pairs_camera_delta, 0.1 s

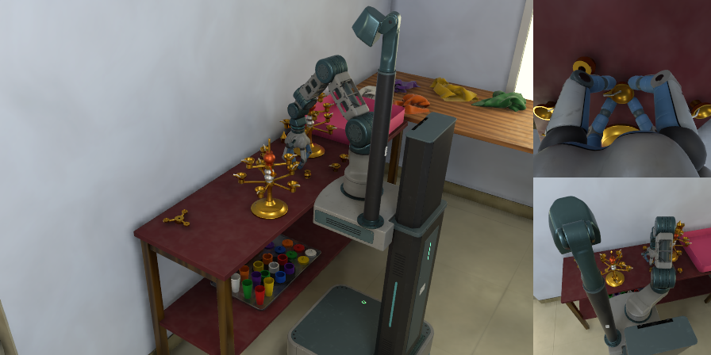R 136 -65 2528, 0 86 51, -44 -46 78, 36, tips 0 -27 157, 27 0 157, 0 27 157, -27 0 157. Base. Camera 1273, 0 -86 -51

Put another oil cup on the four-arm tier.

position x=-2 y=-30 z=-37 grip=-15 thumb thumb_x=+0 thumb_y=+6 thumb_z=-2 index index_x=-12 index_y=+0 index_z=-5 middle middle_x=+0 middle_y=-12 middle_z=-5 ring ring_x=+12 ring_y=+0 ring_z=-5 | base forward=+0 left=+0 turn_left=+0.0
